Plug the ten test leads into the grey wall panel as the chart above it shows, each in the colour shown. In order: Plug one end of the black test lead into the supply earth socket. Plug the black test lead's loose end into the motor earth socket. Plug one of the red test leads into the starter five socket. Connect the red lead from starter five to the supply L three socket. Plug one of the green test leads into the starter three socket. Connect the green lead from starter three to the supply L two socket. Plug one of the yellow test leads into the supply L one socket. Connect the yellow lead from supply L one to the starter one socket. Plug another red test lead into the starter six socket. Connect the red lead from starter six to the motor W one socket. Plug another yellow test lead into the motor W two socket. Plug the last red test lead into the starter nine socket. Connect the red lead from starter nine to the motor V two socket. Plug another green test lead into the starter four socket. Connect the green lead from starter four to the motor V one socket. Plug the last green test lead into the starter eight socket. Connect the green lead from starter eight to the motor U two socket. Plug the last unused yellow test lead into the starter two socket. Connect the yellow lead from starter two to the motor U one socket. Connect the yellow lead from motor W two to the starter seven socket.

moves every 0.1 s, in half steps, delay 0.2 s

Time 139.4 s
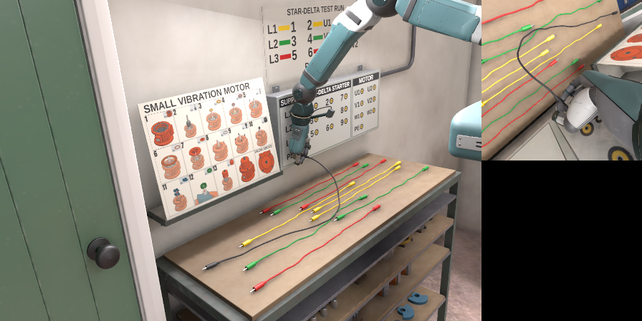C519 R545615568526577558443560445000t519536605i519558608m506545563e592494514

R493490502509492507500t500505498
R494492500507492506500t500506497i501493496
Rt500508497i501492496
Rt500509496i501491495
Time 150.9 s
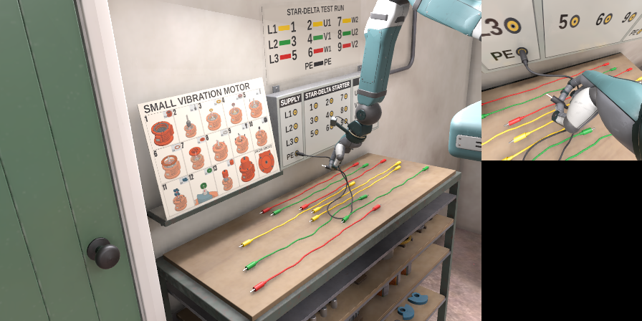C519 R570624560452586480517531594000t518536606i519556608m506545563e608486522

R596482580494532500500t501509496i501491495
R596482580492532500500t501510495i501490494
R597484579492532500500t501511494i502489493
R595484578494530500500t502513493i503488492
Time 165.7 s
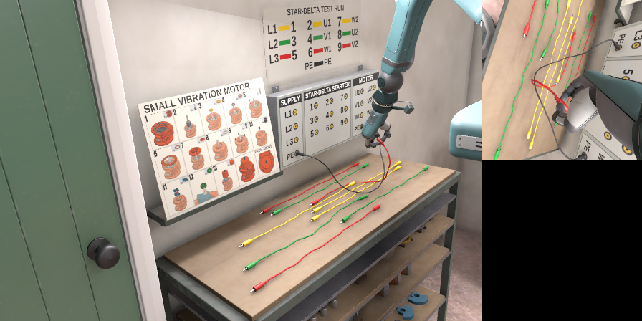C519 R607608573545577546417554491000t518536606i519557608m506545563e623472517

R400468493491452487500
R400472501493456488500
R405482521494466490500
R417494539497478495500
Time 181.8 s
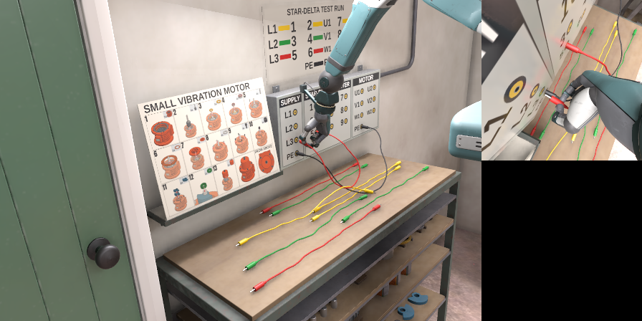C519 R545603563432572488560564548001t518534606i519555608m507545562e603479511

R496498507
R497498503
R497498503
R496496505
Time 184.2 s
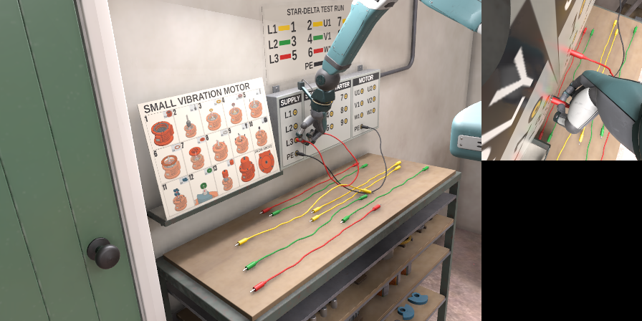C519 R542601568429570493560565546000t516536606i518556609m507545563e602481512

hold
R495494505t504518488i504481486
R499496502t501506497i501494497
R500496500t500499500i500501500
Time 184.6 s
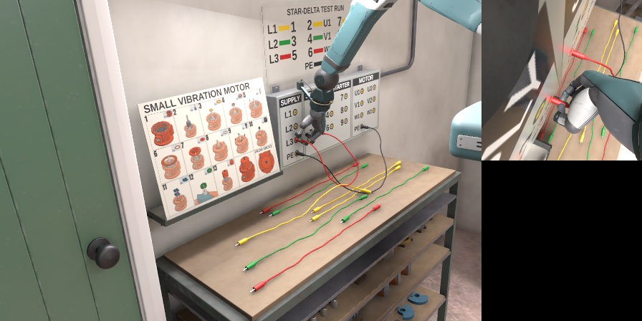C519 R542601568429570493560565546000t516537606i518556609m507545563e602480512

Rt500496500i500503500
Rt500495500i499505499
R498500501t501489500i499510498m500499505
Rt501494501m500498507
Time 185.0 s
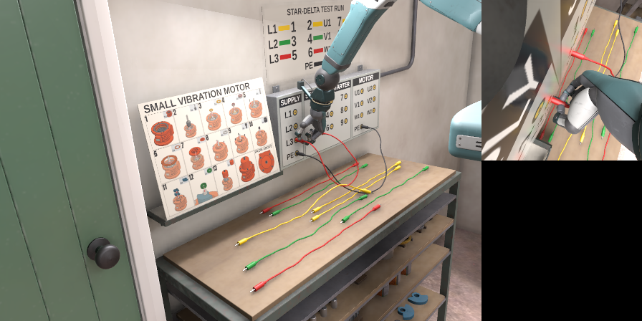C519 R542601568429570493560565546005t516533606i518560609m507545563e603480512

Rt501497500i499504499m500498508
R502500499m500500506
R511494497i500499500
R523486492500502500500
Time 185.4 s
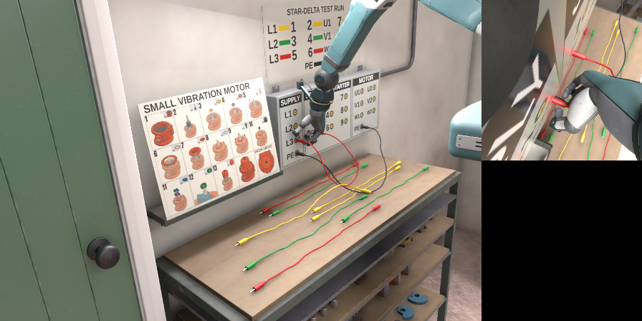C519 R541601568429570493560565546013t517527606i517568607m507543572e603480512

R548478470500504500500
R574478450
R594482451505490497500m500500501
R604490469512478495500t501505500i501495500
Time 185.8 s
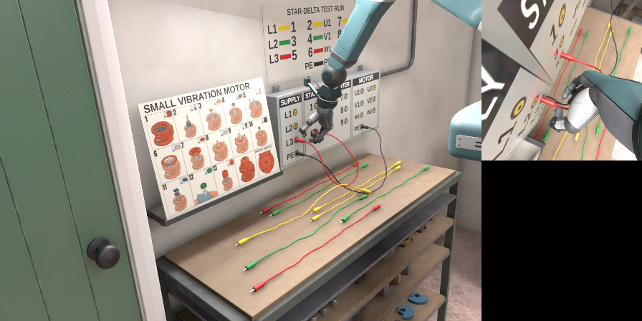C519 R554597560429570494560565546014t517527606i517567607m507544574e608472509

R601500495519468491500
R596506512522460487500i500495500
R594508520523458484500t500502500i500495500
R594508522523458484500i501495500
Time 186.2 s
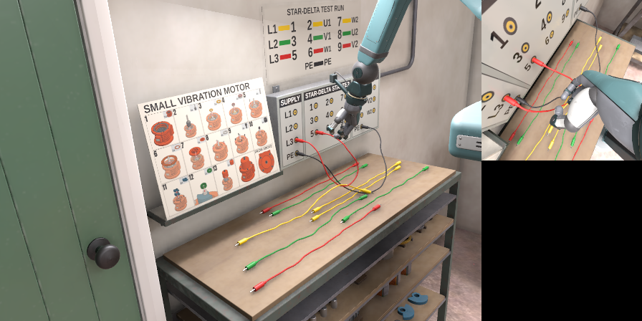C519 R572597559435575488552555565007t518531606i518562608m507544574e618466508

R594510522524460482500t500502500i501495500
R593514524524460480500t500503500i501495500
R593520524523462477500t500504500i500495500
R592530519521462475500i500495500
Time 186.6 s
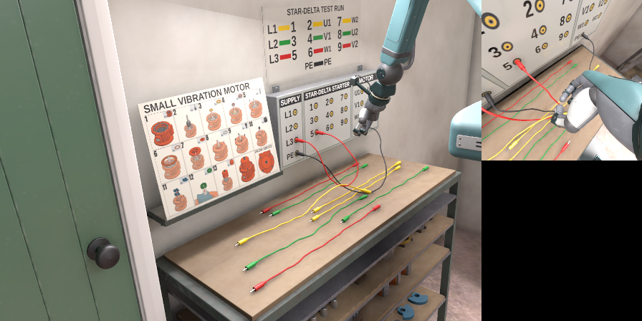C519 R592599563450585485535536586001t518534606i519556608m507544574e626465511

R590538519522462473500t500503500
R588546518523462471500t500503500
R588554520521464470500t500503500
R586562518519466468500t500504500
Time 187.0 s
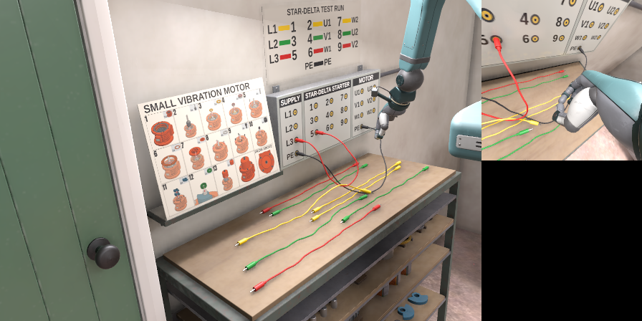C519 R611607567471595489514516598000t518537607i519552608m507544574e633469519

R586570518517466467500t500505500
R586574518518466465500t500503498i501496498m500500499
R585576515516466465500i500497498m500500497
R583576517514468463500
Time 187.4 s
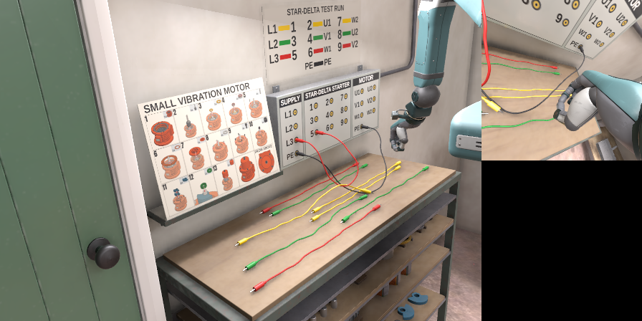C519 R632624571499600499489501599000t517540607i519551608m507544574e640481531

R581576516513468462500m500500497
R571574522513468462500i500498499m500500497
R538562544511468468500
R497546570509470475500t500501499m500500498
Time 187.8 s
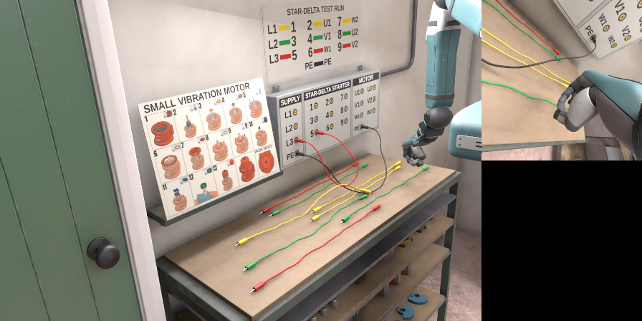C519 R646638575522597509468499595000t517540606i519551608m507544570e648498541

R458524584504474487500
R432508587501480496500
R421500590500484500500
R419500590502486501500
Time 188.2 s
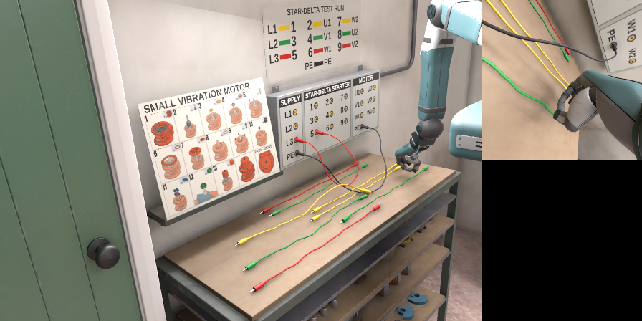C519 R641644592531594517451500587000t517539606i519551608m507544568e643507544

R420498588502486501500t501499500i500502500m499500501
R421498584500488500500t500494501i499509500m499499503
R432498573499490502500t500491501i498513500m500499504
R447500556501494502500t500491501m500499504
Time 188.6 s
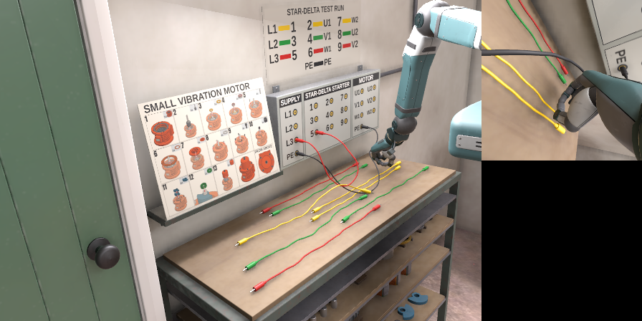C519 R625644611529594520442500582000t518537606i519554607m506544570e635513544

R463500537502496501500t500495500m500500502
R475500524m500501502
R486500513500498500500
hold
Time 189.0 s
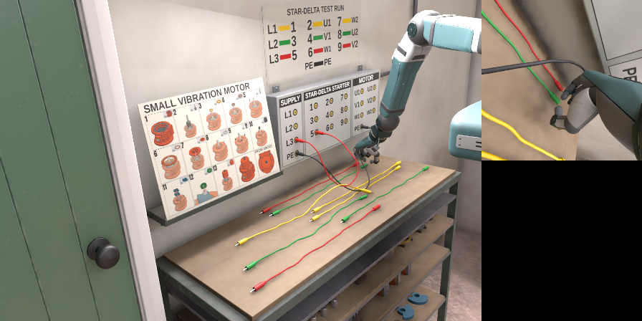C519 R616644620528594521439500580009t517529607i518564608m506543573e632518544

R498500499
hold
R500502500
R494522507
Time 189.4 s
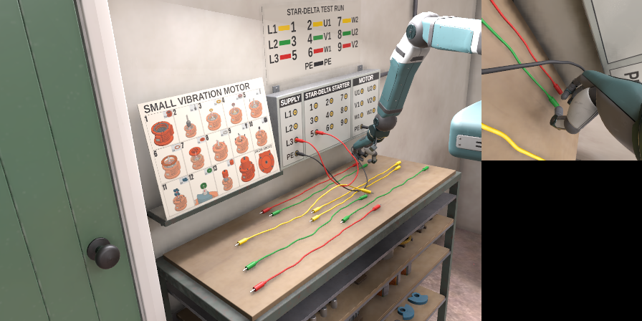C519 R616644620528594521439500579010t517529607i518565608m506544574e631518544

R490540514500498500500
R491536510m499500501
R497518503
R501516498t500505500i500496501
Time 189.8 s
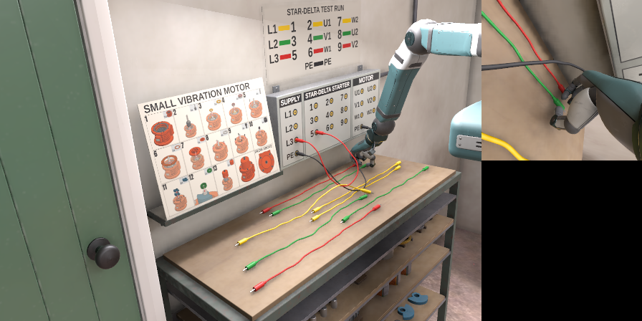C519 R614649623527594522439499579009t517529607i518563607m506544574e630524545

hold
Rm501500499
Rt500502499i500497501
R505516495t500502500i500496501
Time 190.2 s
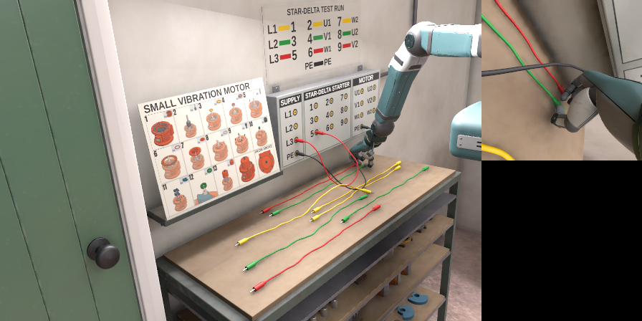C519 R613649623527594523439498579003t517534607i518560607m506543575e630525545

Rt500502500i500497501
Rt500501499i500499500
Rt501507496i501493497m500500498
Rt502512494i502489494m500500497
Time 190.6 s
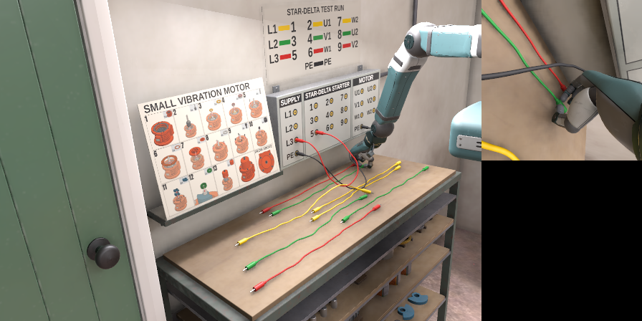C519 R613651622527594522439499579001t517534606i519557608m507544574e630525545

Rt502513493i502488493m500500497
Rm500500497
Ri501488493m500500497
Rt502512494i496490494m500500497
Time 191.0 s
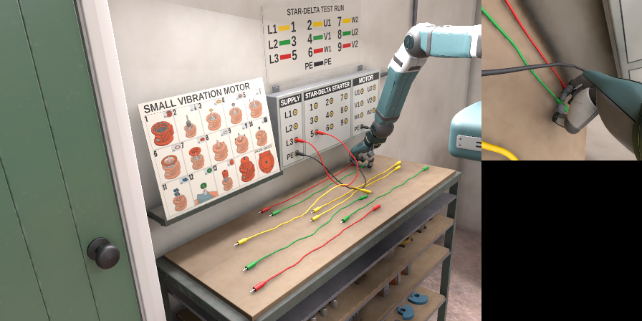C519 R614650623527594522439499579000t517536605i525555607m507544570e630525545

Rm500500497
Ri501488493m500500497
hold
Rm500500497
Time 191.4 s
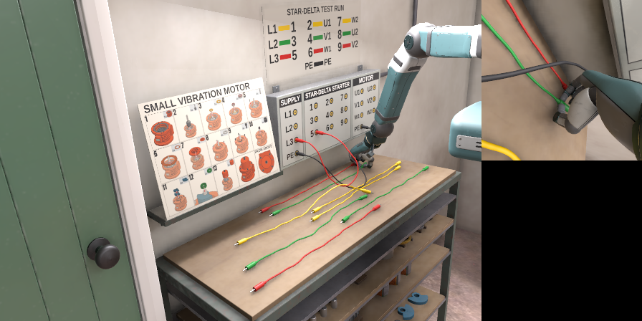C519 R613650622527594522438500579000t516536605i519556608m507544566e630525545

hold
hold
R502496499m500501499
R507488498
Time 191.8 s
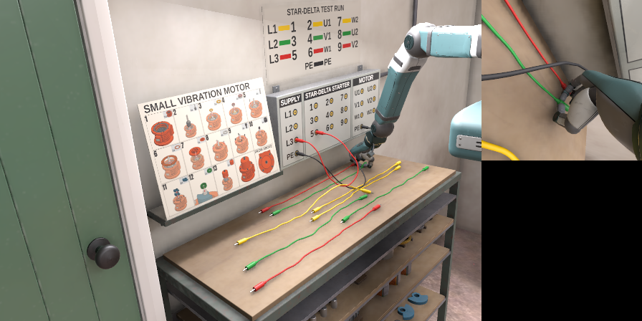C519 R614650622527594522439499579000t516536605i520556608m507544564e630525545

R527472501500504500500t502511496i501489494
R551462502502508501500t502507497i500493496m500501499
R580472503500514500500t502505498i500494497
R593484501500516500500
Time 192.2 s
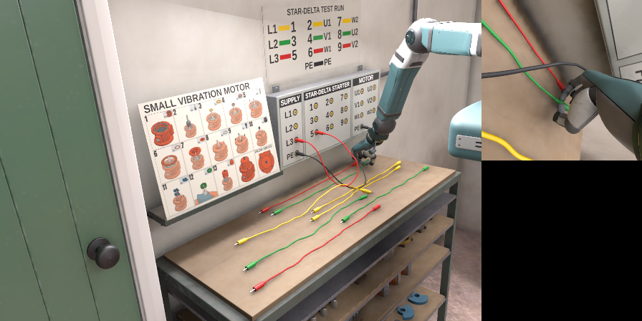C519 R619645622528594521441499581000t516536606i520556608m507545563e633520545

R581462483500514500500
R561432461500510500500
R555416445500508500500t501507497i500493496
R555420436499508498500t501508496i501491495
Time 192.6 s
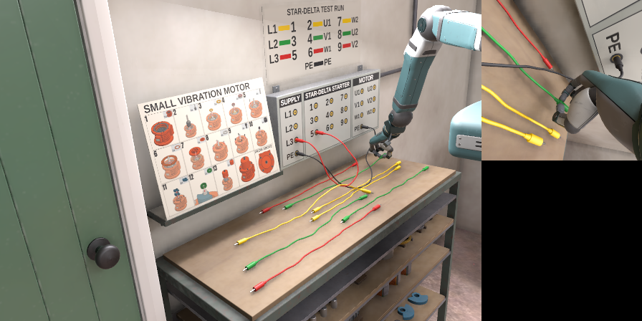C519 R635637619530594519449499586001t517535606i520556608m507546562e641509544

R552438423495502495500t501510495i501490494
R538454415492494490500t501511495i502489494
R498460425490480485500t502512494i503488493
R460460443487466480500t502513493i503487492
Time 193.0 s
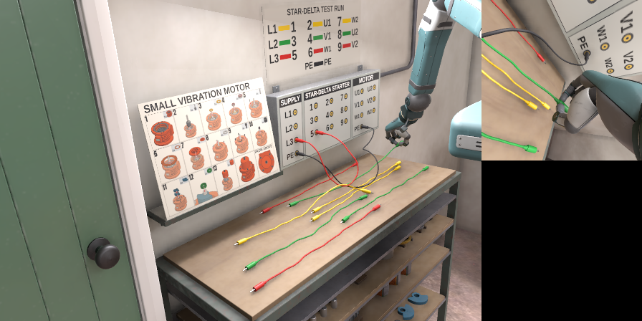C519 R645623603534593517450502587001t517535606i518556608m507546562e646491538

R437462458486456477500
R430464466486454477500
R427464470486454477500
R427464470487454480500
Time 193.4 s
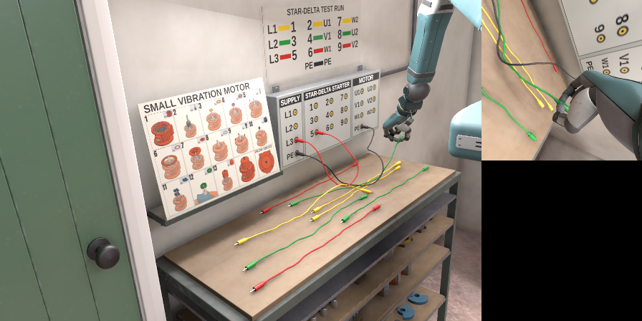C519 R634615593543588519430519568000t517536606i518556608m507545562e640481531

R428464468489454480500
R428466468489454480500
R430466468489454480500t502512494i503488493
R430466468490454483500t502513493i503487492
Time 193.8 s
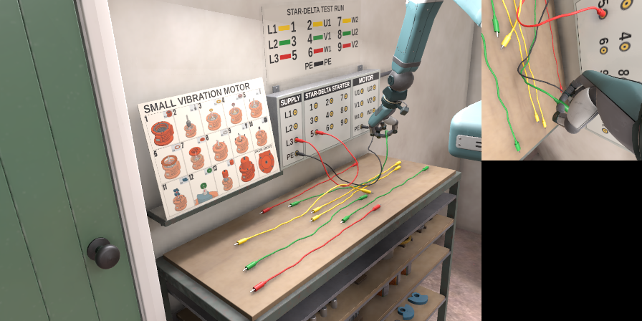C519 R620607587548583528415535539000t517536606i518556608m507545562e632474524

R430466468490454483500
R430466468490452483500
R432466469492452483500
R434466467492452483500t502511494i503489493
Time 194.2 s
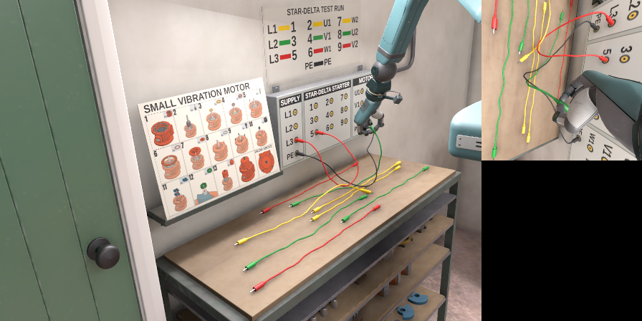C519 R606600581547579539413549506000t517536606i518556608m507545562e626470517

R434464469492452483500t502510495i502490494
R432466469492452485500t501506497i501494496
R428466474492454485500
R426468484492454485500t501507497i502492496
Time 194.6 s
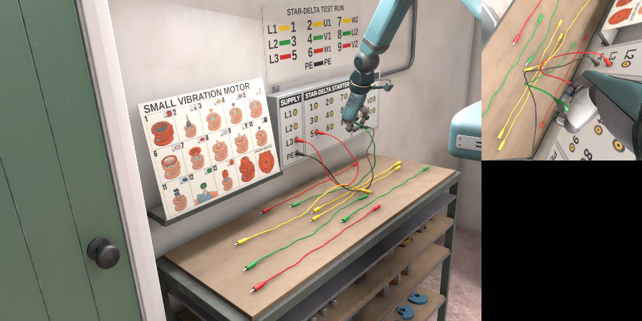C519 R592592575540577550423558473000t517535606i518556608m507545562e620467511

R422480505493462488500t501509496i502491495
R422490528494472492500t501510495i502490494
R437500539497484495500t502511495i502489493
R456504538t502512494i502488492
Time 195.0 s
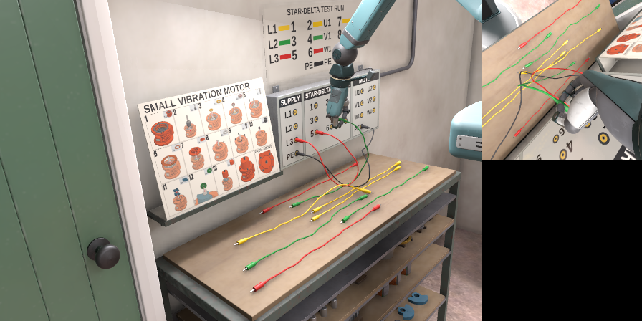C519 R575588576532576556439562450000t517536606i519556609m507545562e613470510

R473504530t502513493i501487491
R484502520t502511495i499489493
R491502510t502507497i501492495
Rt502505497i502493496
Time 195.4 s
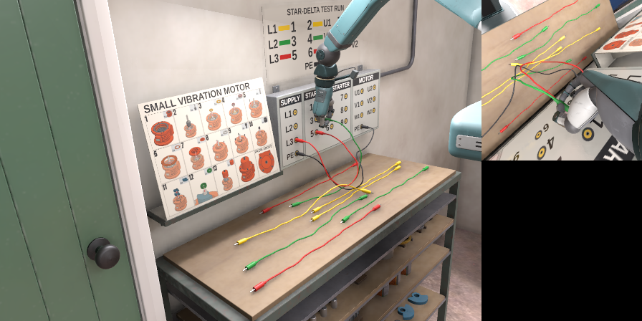C519 R568588583531576557441562449000t517536606i518556609m507545562e610476514

R500500500
Rt501506497
Ri500494496
R500504506
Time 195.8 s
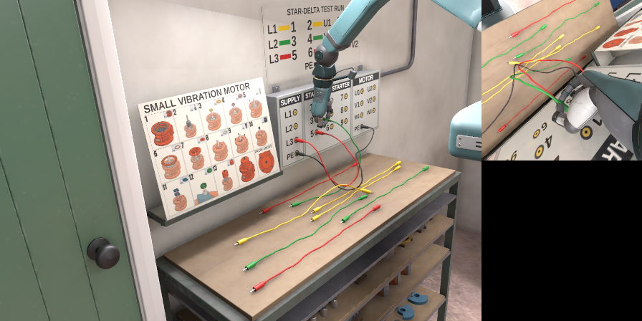C519 R568589583531576557441562449000t518535606i520556608m507545562e609477514

R503508513499498498500
R502510515
R501508511
R500506506
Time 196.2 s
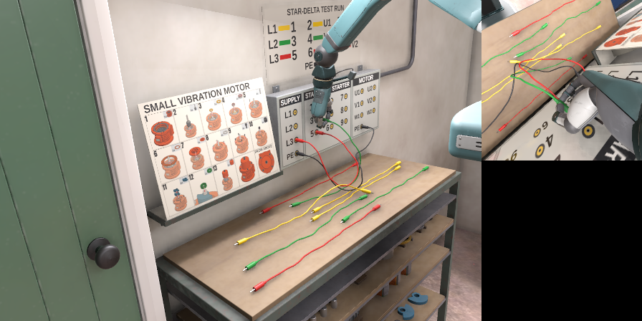C519 R568590585531576557442562448001t518535606i518556608m507545562e609478516

R499504504
R496506505
R495506505
R495504503
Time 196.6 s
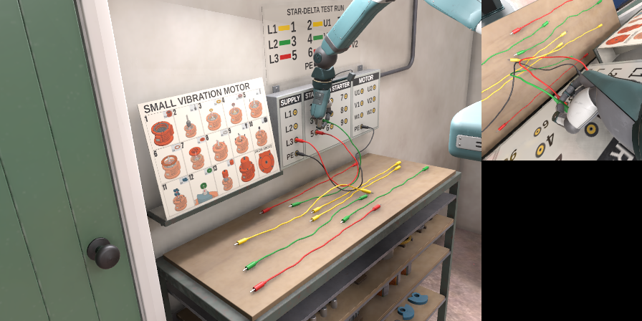C519 R568591586531576557442562448001t518535606i518556608m507545562e608480517

R495504503
R493502502t501508497i502492496
R493502504t500509496i502491495m500500501
R493496504500498500500t500511495i502490494
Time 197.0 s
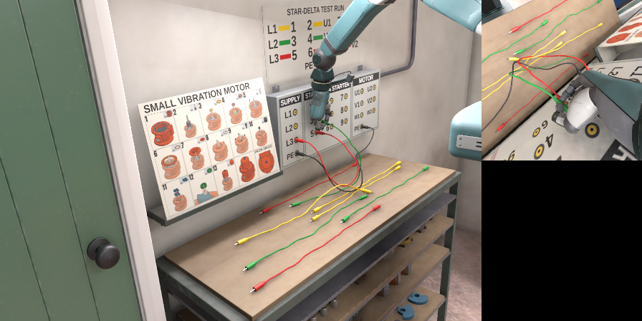C519 R567592586531576557442562448001t519535606i519556608m507545562e608481517

R491492502502496501500t499512494i501489493
R492488500505496504500t499513493i501487492
R492490498505496504500
R492490498503496503500t501513493
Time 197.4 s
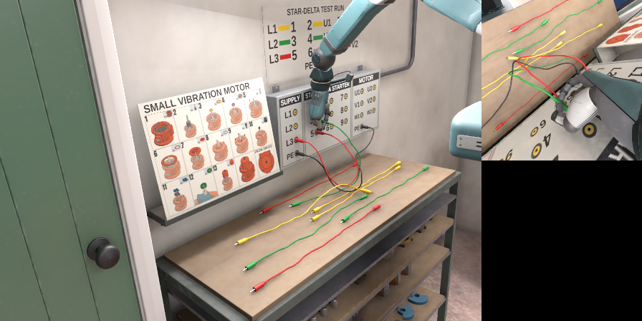C519 R566591586529576559442563448000t518536606i524555608m507546563e608480517

R491488502503496503500
R493492502
R495496503
R497498503502500501500
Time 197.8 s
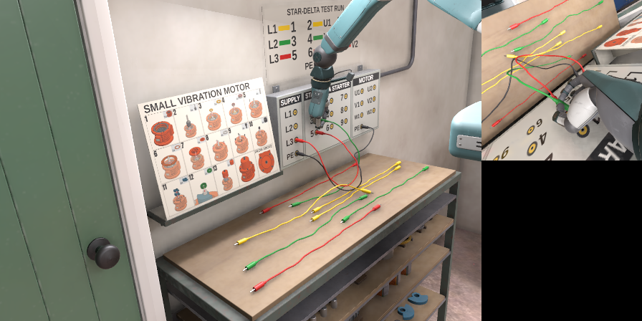C519 R565589585526575561443563448000t517536606i521556608m507546563e608478515

hold
R499498504500500500500
hold
hold
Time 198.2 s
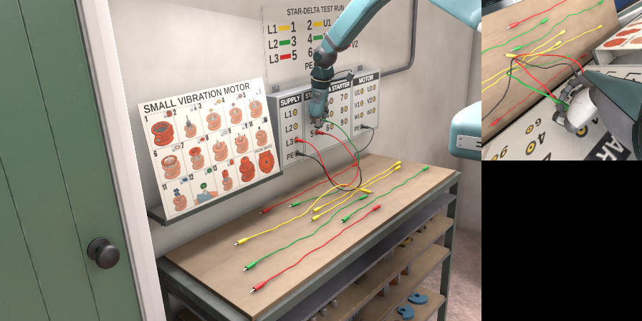C519 R565589585526574562443563448000t518536606i521556608m507546563e608478515

R500500500
R505500495
R508500492
R508498492t502510494i500489493m500500499
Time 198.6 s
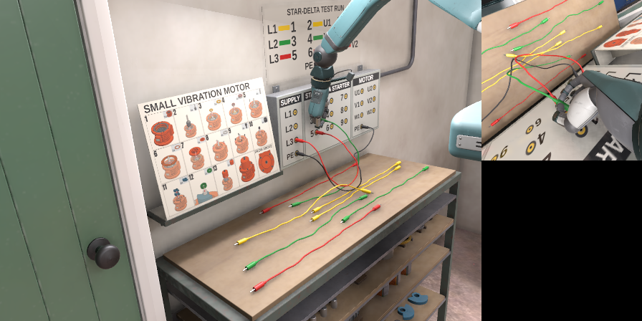C519 R565589585526574562443563448000t517536606i521556609m507546563e609477515

R506498493t502507497i499493496
Rt502506497
hold
Ri501494496
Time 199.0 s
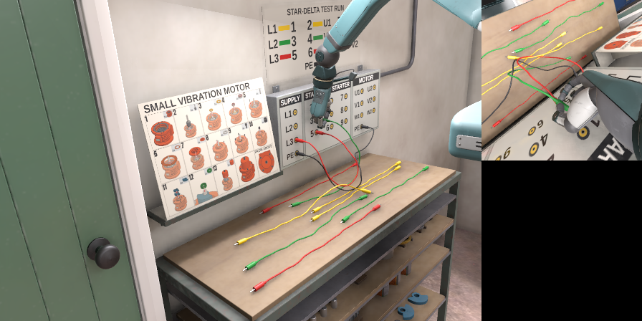C519 R567589584526574562443563448000t518536607i519556609m507546562e609476514

hold
R503500503498504499500
R506502510492514498500
R506504514490518497500
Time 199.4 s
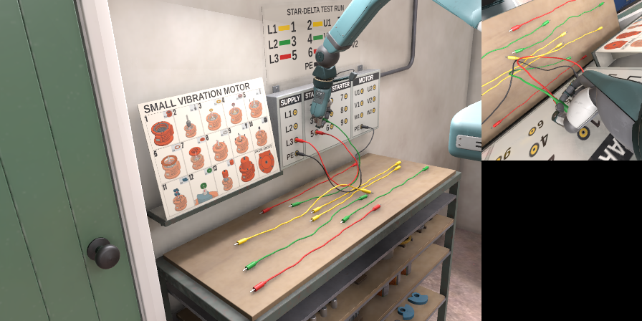C519 R567589584527575561442563448000t519535606i518556608m507545562e609476514

R503506511
R498506506498502499500
R495506503
R495504505
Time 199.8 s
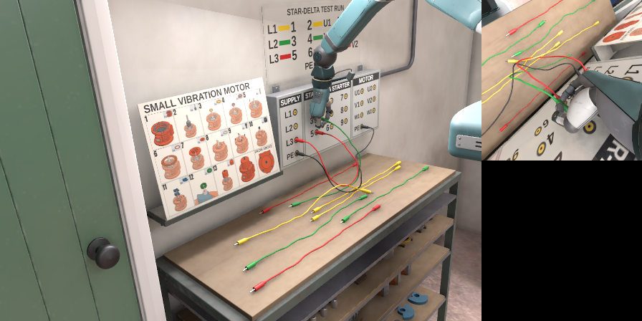C519 R568590586533577555439562450000t519535606i518556608m507545562e609479517

R495504505
R495504503
hold
R493498502502498501500t500507496i502493496m500500501
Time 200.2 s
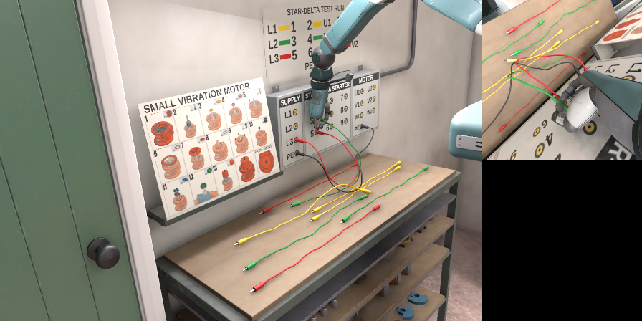C519 R567591586533577555439562450000t519535606i519556608m507545562e608481517

R494494500504496501500t500509495i502491495
R492490500505496504500t500510495
R492488500507494504500t499512494i501489494
R492490500505494504500t499513493i501488493
